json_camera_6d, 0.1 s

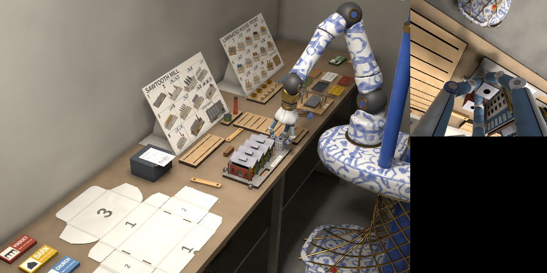R 310 7 2140, -7 81 59, -52 47 -71, 19, tips 0 -3 145, 21 12 145, -22 13 145. Base. Camera 1180, -1 -85 -53
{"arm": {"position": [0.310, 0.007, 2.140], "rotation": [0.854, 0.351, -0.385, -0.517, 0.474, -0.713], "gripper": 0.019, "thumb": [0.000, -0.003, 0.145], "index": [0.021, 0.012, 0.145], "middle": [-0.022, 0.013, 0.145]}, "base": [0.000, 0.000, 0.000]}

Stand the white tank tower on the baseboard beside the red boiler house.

{"arm": {"position": [0.310, 0.008, 2.141], "rotation": [0.854, 0.351, -0.385, -0.516, 0.474, -0.713], "gripper": 0.011, "thumb": [0.000, -0.002, 0.145], "index": [0.020, 0.012, 0.145], "middle": [-0.021, 0.013, 0.145]}, "base": [0.000, 0.000, 0.000]}
